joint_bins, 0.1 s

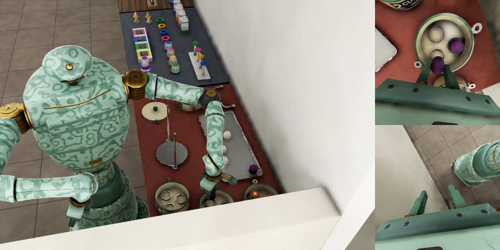R joints 105 26 -101 101 -124 126 -28, 430 -147 987, -17 -29 -94, -85 52 0, 53. L joints 82 62 -89 91 -126 92 -149, 493 388 871, 1 0 -100, 46 -89 0, 31. Torso joints 315. Base. Camera 1200 -96 2134, -62 32 -71, 45 89 2

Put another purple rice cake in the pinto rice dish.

128 128 128 128 128 128 128 124 124 126 128 125 128 123 129 71 128 128 128 128
